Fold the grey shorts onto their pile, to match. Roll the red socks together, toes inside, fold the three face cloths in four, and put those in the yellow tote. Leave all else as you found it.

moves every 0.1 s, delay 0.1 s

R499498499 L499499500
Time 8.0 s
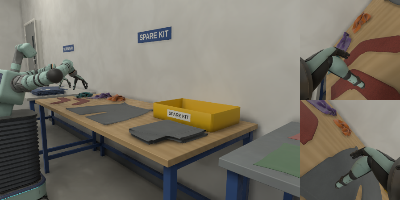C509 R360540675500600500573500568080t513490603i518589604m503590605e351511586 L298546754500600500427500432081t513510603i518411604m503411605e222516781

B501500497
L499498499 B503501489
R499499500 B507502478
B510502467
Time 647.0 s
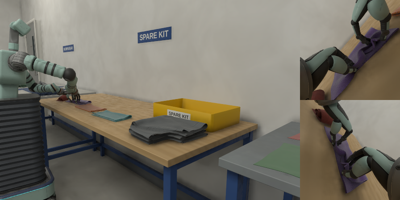C509 R334575729502596529506471596023t513521604i518557605m504556605e356511630 L317577746529593523427537442000t513470605i516458605m505459607e222546759

R499499495504500500500t500504500i500496500m500495500
R499499496504500500500t500504500i500496500m500495500
R499499496503500500500t500504500m500495500
R499499497t500504500i500496500m500495500
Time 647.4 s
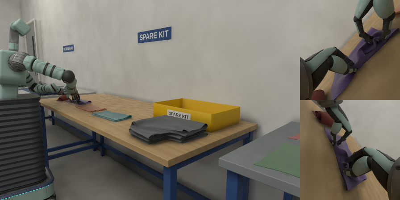C509 R334575727502594534506466594014t513525604i518553605m503550605e356515626 L317577746529593523427537442000t513470605i516458605m505459607e222546760

R499500498t500504500i500496500m500495500
Rt500505500i500496500m500495500
Rt500506500i500495500m500495500
Rt500507500i499494500m500494500
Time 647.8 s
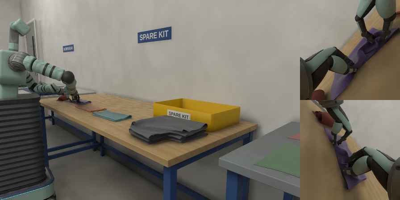C509 R334576727502594534506466594008t513528605i518551606m503545606e355516625 L317577746529593523427537442000t513470606i516458605m505459607e222546760

Rt500507499i499493499m500494499
Rt500508499i500492499m500494499
Rt500504499i500492499
Ri500491498
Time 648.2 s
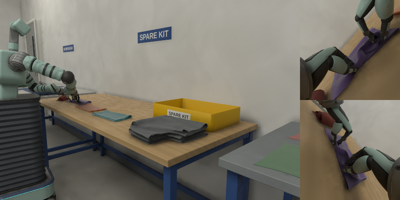C509 R334576727502594534506466594002t512529606i518547607m503542607e355516625 L317577746529593523427537442000t513470605i516458605m505459607e222546760

Rt501512497i499493498m501495498
Rt502523493i498489496m501492496
Rt503531488i497484493m502489494
R500497499501500500500t504533486i498481491m502488493
R501495498502501499500
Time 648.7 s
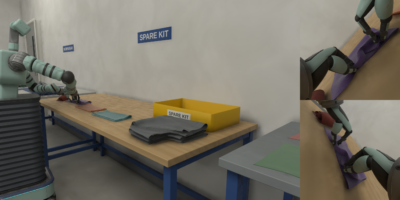C509 R334576727502594534506466594000t512529606i519543606m501541607e355516625 L317577746529593523427537442000t513470606i516458605m505459607e222546760

R502494496502502499500i497482491
R503493496503503500500
R503492496503503500500
R502492496503503500500
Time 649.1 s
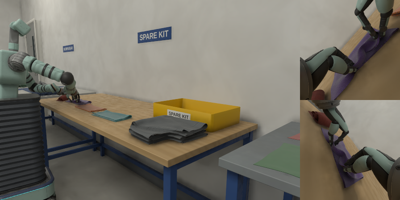C509 R336573726504593538509462592000t512530606i518543606m503542607e355518622 L317577746529593523427537442000t513470606i516458605m505459607e222546760

R502494497503503499500
R502495498502502499500
R500497498
hold
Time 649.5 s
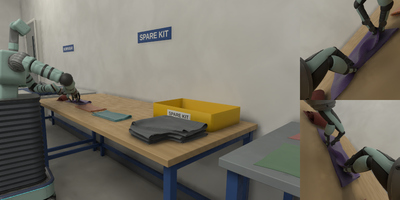C509 R337571725506591540512459590000t512530606i518543606m503542608e355520619 L317577746529593523427537442000t513470606i516458605m505459607e222546760

hold
hold
R500497499501501500500 L499497500501500499500
R501496497501503500500 L499495500
R502496495501504500500 L499493499502500498500
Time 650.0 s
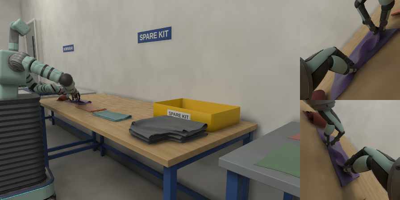C509 R337571724506591541513458590000t512530606i518543606m503543608e354520618 L317576746530592524428538443000t513470606i516458605m505459607e221546760

R501495495502505500500 L498491499502500497500
R500495494502505499500 L497491499502500497500
R500496494502505499500 L497492499503500497500
R500497494503506499500e496508494 L497493498503500496500
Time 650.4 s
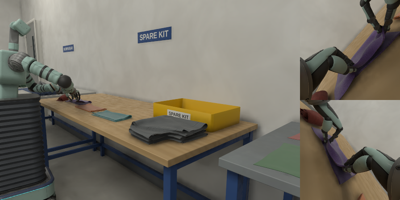C509 R338570722509590542519457588000t512530606i518543606m503543608e353523615 L317573746533591526429542444000t513470605i516457606m505459607e220546760

R500498494503506499500e495510494 L496494497503500496500
R499498493503505499500e493512492 L494494496503500496500
R498498493503505499500e492513492 L493495495503500496500
R497498494503505499500e493511494 L494496496503500496500
